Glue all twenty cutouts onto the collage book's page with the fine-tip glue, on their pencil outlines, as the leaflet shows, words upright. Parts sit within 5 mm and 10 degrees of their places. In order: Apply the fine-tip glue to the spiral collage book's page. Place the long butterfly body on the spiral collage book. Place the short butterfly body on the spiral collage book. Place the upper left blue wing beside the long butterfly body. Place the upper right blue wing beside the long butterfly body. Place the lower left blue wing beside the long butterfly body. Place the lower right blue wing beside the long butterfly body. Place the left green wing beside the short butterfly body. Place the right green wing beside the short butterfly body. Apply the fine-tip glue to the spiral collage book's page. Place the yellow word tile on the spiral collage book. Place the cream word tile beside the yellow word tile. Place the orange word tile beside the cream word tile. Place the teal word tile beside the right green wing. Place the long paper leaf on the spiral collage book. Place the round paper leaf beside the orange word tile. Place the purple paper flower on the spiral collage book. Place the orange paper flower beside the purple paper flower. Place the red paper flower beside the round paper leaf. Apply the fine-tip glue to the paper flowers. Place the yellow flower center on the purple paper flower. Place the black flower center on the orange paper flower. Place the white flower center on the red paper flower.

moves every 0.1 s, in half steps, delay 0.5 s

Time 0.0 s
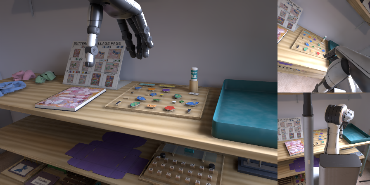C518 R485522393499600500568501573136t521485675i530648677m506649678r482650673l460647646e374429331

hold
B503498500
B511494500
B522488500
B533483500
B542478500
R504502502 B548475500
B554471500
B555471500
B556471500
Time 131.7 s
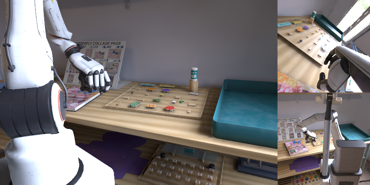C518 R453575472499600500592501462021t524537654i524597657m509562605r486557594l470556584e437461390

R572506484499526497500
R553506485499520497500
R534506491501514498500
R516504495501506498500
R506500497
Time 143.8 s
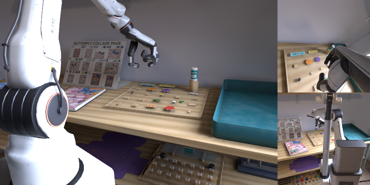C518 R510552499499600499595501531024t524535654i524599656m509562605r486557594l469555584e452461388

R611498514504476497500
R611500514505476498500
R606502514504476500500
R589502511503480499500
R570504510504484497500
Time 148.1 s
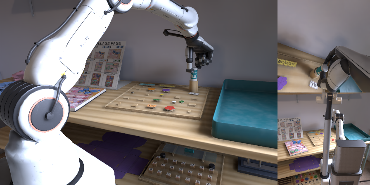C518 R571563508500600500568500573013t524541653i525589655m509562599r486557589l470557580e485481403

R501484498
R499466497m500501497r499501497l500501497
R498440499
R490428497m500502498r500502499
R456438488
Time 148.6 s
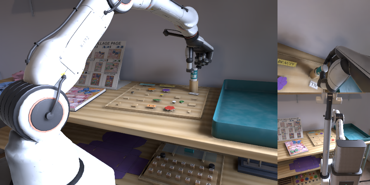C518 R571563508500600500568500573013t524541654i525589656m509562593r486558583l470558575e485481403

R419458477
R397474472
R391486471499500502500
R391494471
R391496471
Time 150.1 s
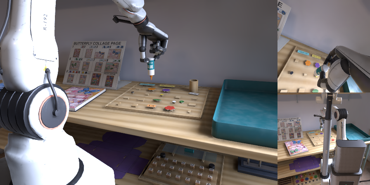C518 R513546494501600501568498573014t524541654i525589656m509564589r486560580l469559572e453457375

R392510472
R392510472497498505500
R392512472
R392514472
R393518470
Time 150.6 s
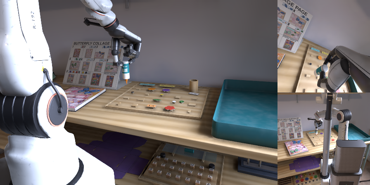C518 R483548487502600501569498573014t524541654i525589656m509564589r486560580l469559572e445455362

R394520473
R396524474
R400528474
R419530477
R442530485
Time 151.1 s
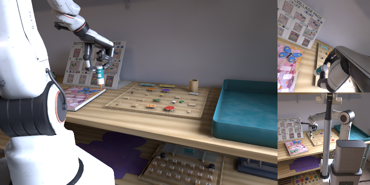C518 R454551479501600501568499573014t524541654i525589656m509564589r486560580l469559572e444454353

R466526491
R485518494
R497508496
R501502498
hold
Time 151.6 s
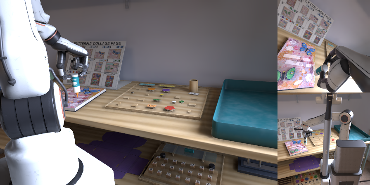C518 R429558473501600501568499573014t524541654i525589656m509564589r486560580l469559572e444454355

hold
hold
hold
R504498497
hold
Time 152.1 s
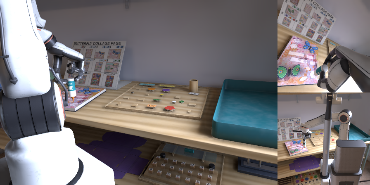C518 R425561472500600500568500573014t524541654i525589656m509564589r486560580l469559572e443454357

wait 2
R500502500
R502506501
R502508501
R503508499
R501508498
R501506498
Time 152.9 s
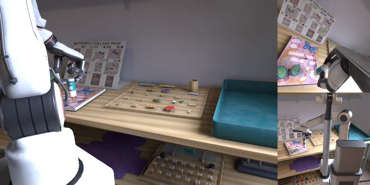C518 R426561472500600500568500573014t524541654i525589656m509564589r486560580l469559572e443454357

R501506498
R501504498
R500504500
R500504500
R501498498
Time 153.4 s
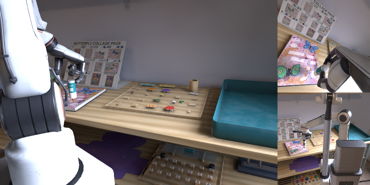C518 R426564472500600500568500573014t524541654i525589656m509564589r486560580l469559572e442454358

hold
hold
hold
hold
hold
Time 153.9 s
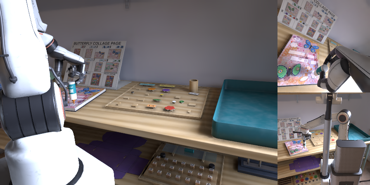C518 R426565473500600500568500573014t524541654i525589656m509564589r486560580l469559572e442454359

R503492499
R503486499
R501486498
R501492498
R501496498
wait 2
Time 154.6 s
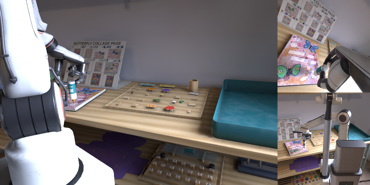C518 R426564473500600500568500573014t524541654i525589656m509564589r486560580l469559572e442454359

R472496497
R444492495
R435496495
R446504496
R470512497
R491514500
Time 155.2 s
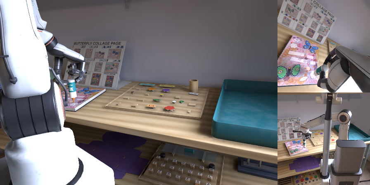C518 R426563472500600500568500573014t524541654i525589656m509564589r486560580l469559572e442454358

R503510499
R504500497
R501488498
R504482502
R517484523
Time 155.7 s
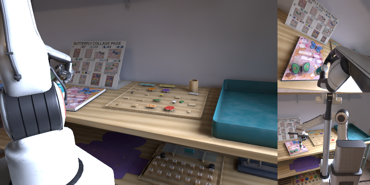C518 R412563472501600500568499573014t524541654i525589656m509564589r486560580l469559572e439455362

R529490543
R534500547
R530504541
R519510524
R508514506
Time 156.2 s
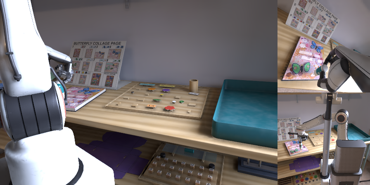C518 R412563472500600500568500573014t524541654i525589656m509564589r486560580l469559572e440455362

R501510498
hold
R499490497
R504482500
R520482513
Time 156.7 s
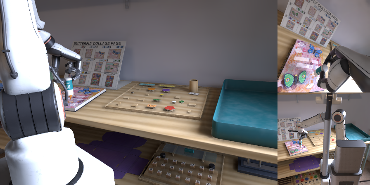C518 R419563483499600499568501573014t524541654i525589656m509564589r486560580l469559572e438455368

R537490524
R543498530
R536502526
R520510513
R508514502
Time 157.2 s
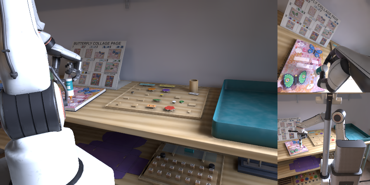C518 R419563483500600500568500573014t524541654i525589656m509564589r486560580l469559572e438455368

R502510496
R501500498
R501490498501500498500
R499482502
R496484520
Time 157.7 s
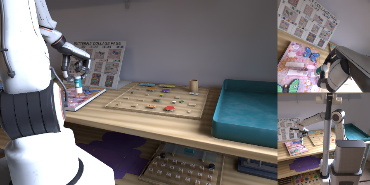C518 R428563489499600499568501573014t524541654i525589656m509564589r486560580l469559572e438456372

R492490541
R491498547
R494504542
R497510523
R500514504
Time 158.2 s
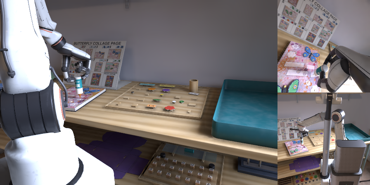C518 R428563489500600500568500573014t524541654i525589656m509564589r486560580l469559572e438456372

hold
hold
R501490498
R497482496
R475482487
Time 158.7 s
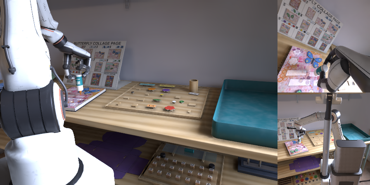C518 R426564500500600499568500573014t524541654i525589656m509564589r486560580l469559572e435459381

R453488477
R448498474
R454504476
R474512484
R492514494
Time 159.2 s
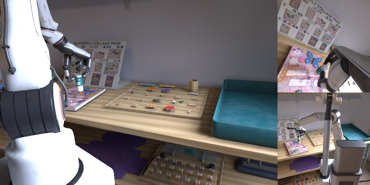C518 R426563500500600500568500573014t524541654i525589656m509564589r486560580l469559572e436458381

R501510498
R501502498499500502500
R501492498
R500486500
R501486498
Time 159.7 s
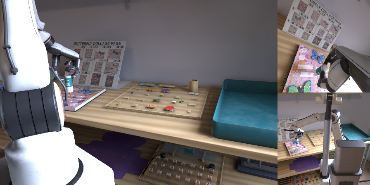C518 R415563494501600501568499573014t524541654i525589656m509564589r486560580l469559572e433458379

R501490498
hold
hold
hold
R497496523
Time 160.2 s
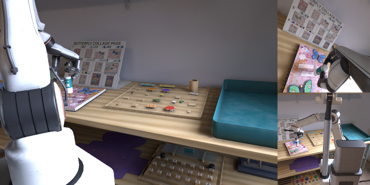C518 R414564494500600500568500573014t524541654i525589656m509564589r486560580l469559572e433458379

R491494547
R490498553
R491504543
R496510525
R499514506
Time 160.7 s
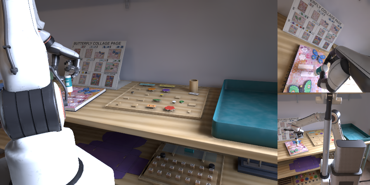C518 R414563495500600500568500573014t524541654i525589656m509564589r486560580l469559572e433458379

R501508498
hold
R501488498
R498482495
R483482482
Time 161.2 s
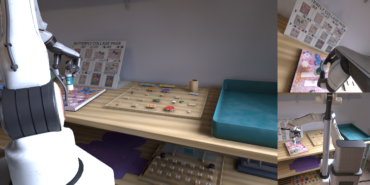C518 R412564506500600499568501573014t524541654i525589656m509564589r486560580l469559572e430462389

R467490469
R464498465
R469504470
R483510482
R496516491
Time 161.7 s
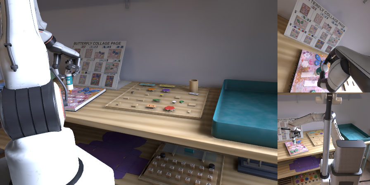C518 R411563505500600500568500573014t524541654i525589656m509564589r486560580l469559572e430462388

R501512498
R500500500
R501488498
R502482501
R496484520
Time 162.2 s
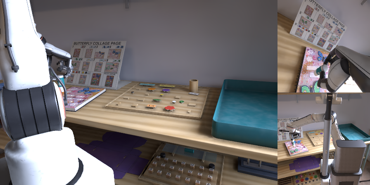C518 R404564498500600500568499573014t524541654i525589656m509564589r486560580l469559572e429461385

R490490540
R486498547
R490504540
R495510522
R499514506
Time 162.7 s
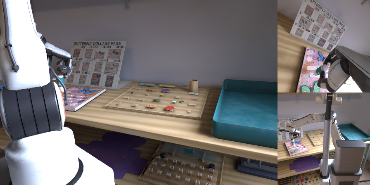C518 R403563499500600500568500573014t524541654i525589656m509564589r486560580l469559572e429461385

hold
hold
R501490498
R501482503
R506482528
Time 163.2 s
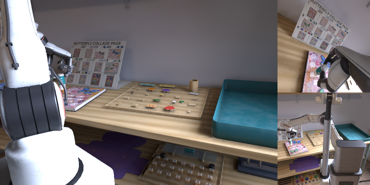C518 R401564509500600499568500573014t524541654i525589656m509564589r486560580l469559572e425465393

R509490555
R509500564
R506504553
R505508530
R502512508
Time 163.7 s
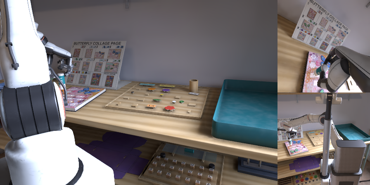C518 R401563510500600500568500573014t524541654i525589656m509564589r486560580l469559572e425465393

R501508498
hold
R499490497
R501482503
R512482529
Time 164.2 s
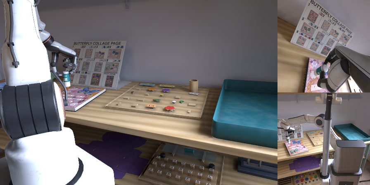C518 R402564523500600499568501573014t524541654i525589656m509564589r486560580l469559572e423472404

R523490555
R526498562
R521504554
R514510530
R503514506
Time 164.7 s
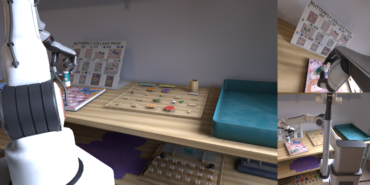C518 R402563524500600500568500573014t524541654i525589656m509564589r486560580l469559572e423471403

R499506497
hold
R501492498
R501486498
R501484498
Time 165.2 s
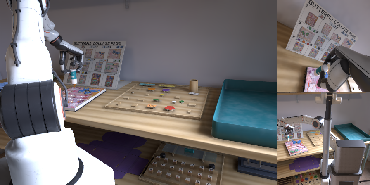C518 R408564537500600499568501573014t524541654i525589656m509564589r486560580l469559572e423480414

R499490497
hold
hold
R501496498
hold
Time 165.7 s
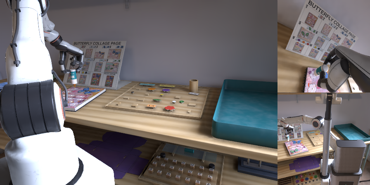C518 R407564537500600500568500573014t524541654i525589656m509564589r486560580l469559572e423479413

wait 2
R506484497
R514472494
R536464492
R561464487
R584466483
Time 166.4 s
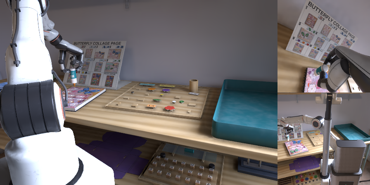C518 R407563537500600500568500573014t524541654i525589656m509564589r486560580l469559572e423479413

R596468481
R601474481
R603476480
R604480479
R604482479
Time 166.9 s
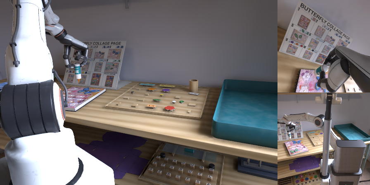C518 R417556535500600500568500573014t524541654i525589656m509564589r486560580l469559572e427475410

R606484480
R603484480
R606486480
R606486480
R604488479
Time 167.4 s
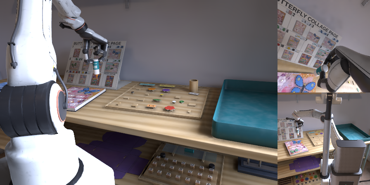C518 R445550531499600500568501573014t524541654i525589656m509564589r486560580l469559572e437468402

R604488479
R604490479
R604492479
R604492479
R603492480
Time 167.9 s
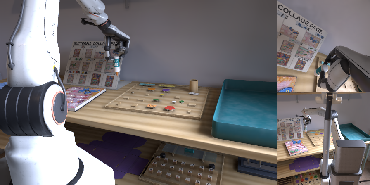C518 R474547526499600499568501573014t524541654i525589656m509564589r486560580l469559572e446465396

R604492479
R604492479
R607494478
R603496480
R606498480502502496500
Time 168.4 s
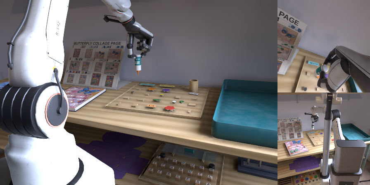C518 R503545521499600499568501573014t524541654i525589656m509564589r486560580l469559572e455464395

R604500479
R604500479
R606500480
R604504479
R599508480
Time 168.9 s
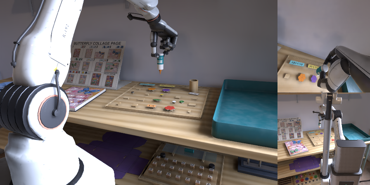C518 R532544516499600499568501573014t524541654i525589656m509564589r486560580l469559572e465468397

R579512483
R557514487
R531514494
R511512497
R499508497
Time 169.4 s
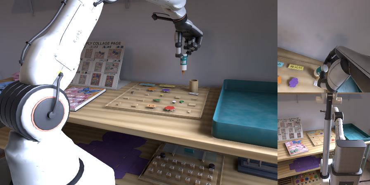C518 R561546510499600499568501573014t524541654i525589656m509564589r486560580l469559572e478475400

hold
hold
R498498499
hold
hold
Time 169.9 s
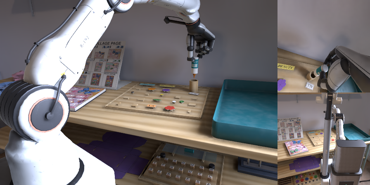C518 R572550509500600500568500573014t524541654i525589656m509564589r486560580l469559572e485481403

hold
R496496498
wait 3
R499500497
R499504497
R499506497
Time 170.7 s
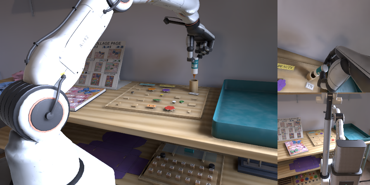C518 R572550509500600500568500573014t524541654i525589656m509564589r486560580l469559572e485480402

R499508497
R499510497
R499510497
R499508497
R499508497
R500508500
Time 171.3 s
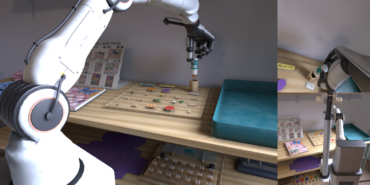C518 R572551509500600500568500573014t524541654i525589656m509564589r486560580l469559572e485480402

R500510500
R499508497
R499508497
R499508497
R499510497
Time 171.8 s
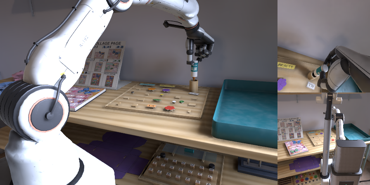C518 R572554509500600500568500573014t524541654i525589656m509564589r486560580l469559572e485480402

R499508497
R499508497t500508497i501493497r500501499
R498508499
R498508499
R499508497
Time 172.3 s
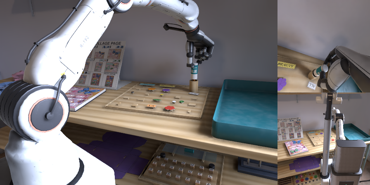C518 R572557509500600500568500573014t524541654i525589656m509564589r486560580l469559572e485481403

R499508497
R501508498
R501508498
R499506497
Rt501507498i501494498
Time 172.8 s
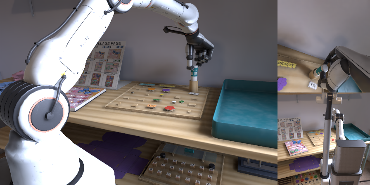C518 R572560509500600500568500573014t524542654i525589656m509564589r486561579l469559572e485481403

Rt500503499i500497499
Rt500499500i500501500
hold
Rt500498500i500502500
Rt500498500i500502500
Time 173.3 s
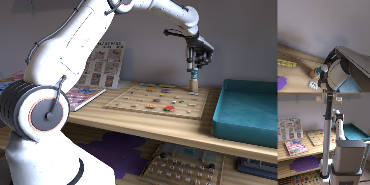C518 R572563509500600500568500573014t524542654i525589656m509564589r486561579l469559572e486482403

Rt499496500i499504499
Rt500494500i499507499m500498507r500498506l501498505
Ri499506500m500499508r500498505l500498504
Rt500498500m500499508r500497510l501497508
Rm500500509r500499506l500499504
Rt500501500m500500508r499500505
Rm500500506r500500503l500500502
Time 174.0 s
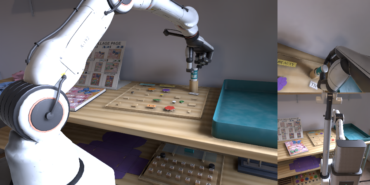C518 R572563509500600500568500573020t523537654i524593656m509564589r486561579l469559572e486481403

Rm500500503r500500503l501500502
Rl501500502
Rr500499502l501500502
R499486497l500500502
R499470497l500500502
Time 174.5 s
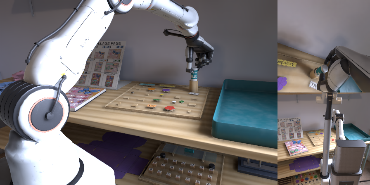C518 R572563509500600500568500573025t523534654i524598656m509562603r486558590l469556580e486481403

R495446502500498500500l500499502
R486428509499494502500t500502500i500499500
R463442523499488502500t501506500i501495500
R435474540500480500500
R419506550500474500500i501495500
R417524553502474501500i500496500
